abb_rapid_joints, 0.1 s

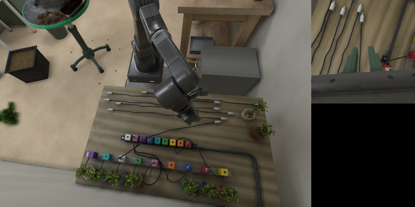R joints -28 31 54 28 83 92, 557 321 131, -4 51 -86, 90 38 19, 20. Torso joints 254. Base. Camera 785 221 740, -40 -11 -91, -11 99 -7
MoveAbsJ [-28.4,30.6,54.0,27.8,82.6,92.1], vmax, fine, tool0;
g_MoveTo 20.0;
Set_torso [254.1];
Set_base [0.0,0.0,0.0];

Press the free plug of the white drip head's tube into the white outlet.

MoveAbsJ [-26.3,30.6,56.5,37.2,80.4,99.1], vmax, fine, tool0;
Set_base [0.0,-0.2,0.0];
